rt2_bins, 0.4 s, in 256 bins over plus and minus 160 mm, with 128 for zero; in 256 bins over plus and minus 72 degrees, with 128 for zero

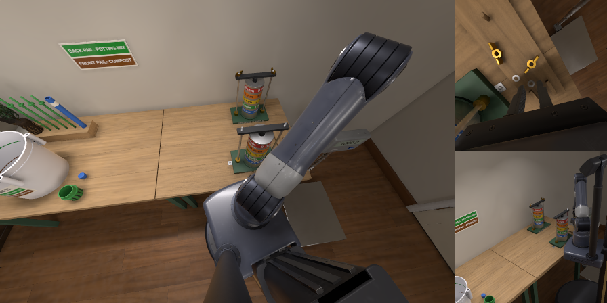R 208 -326 843, 0 0 -100, -53 -85 0, 25. Base. Head -23 61. Camera 1 127 1555, 45 -19 -87, -38 -92 0

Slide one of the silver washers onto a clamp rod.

0 128 128 120 128 128 128 197 128 128 128 128 128
